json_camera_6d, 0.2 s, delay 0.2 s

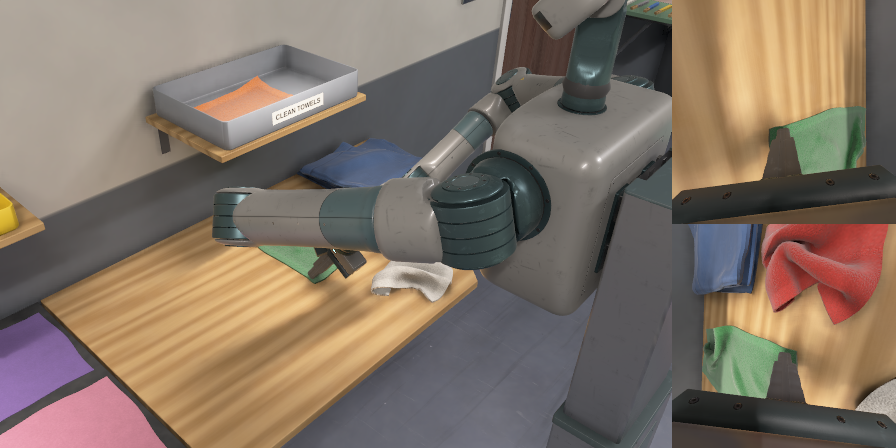R 79 29 1737, -42 45 79, 60 79 -14, 0. L -52 117 1607, -42 45 79, -60 -79 13, 0. Base. Camera 1015, 0 -83 -56
{"right": {"position": [0.079, 0.029, 1.737], "rotation": [0.684, -0.411, 0.602, 0.596, 0.791, -0.137], "gripper": 0.000}, "left": {"position": [-0.052, 0.117, 1.607], "rotation": [-0.680, 0.414, -0.605, -0.598, -0.790, 0.132], "gripper": 0.000}, "base": [0.000, 0.000, 0.000]}

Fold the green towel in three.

{"right": {"position": [0.079, 0.022, 1.733], "rotation": [0.684, -0.410, 0.603, 0.631, 0.748, -0.207], "gripper": 0.015}, "left": {"position": [-0.052, 0.111, 1.601], "rotation": [-0.680, 0.416, -0.604, -0.637, -0.743, 0.204], "gripper": 0.015}, "base": [0.000, 0.000, 0.000]}
